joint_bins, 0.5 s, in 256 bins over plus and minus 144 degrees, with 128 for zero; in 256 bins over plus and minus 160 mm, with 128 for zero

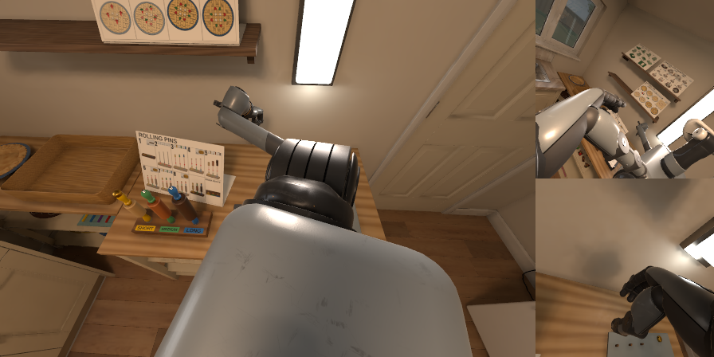R joints -10 42 20 94 7 -91 81, 354 -687 285, 0 0 -100, -16 -99 0, 42, tips 17 17 124, 26 76 125, 6 76 125, -13 40 67. L joints 16 60 68 114 -38 102 -105, 169 294 835, -27 -93 -24, -96 28 -1, 96, tips 17 13 122, 29 -106 123, 6 -107 125, -18 -107 121. Torso joints 870. Base. Head -71 54. Camera 74 -69 835, 19 -56 -81, -95 -32 0

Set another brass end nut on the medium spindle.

119 125 134 125 129 136 129 112 128 128 128 128 128 128 128 128 128 128 128 128 128 128 128 128 128 128 128 255 128 128 128 128 128 128 128 128 128 128 128 128 128 128 128 128 128 128
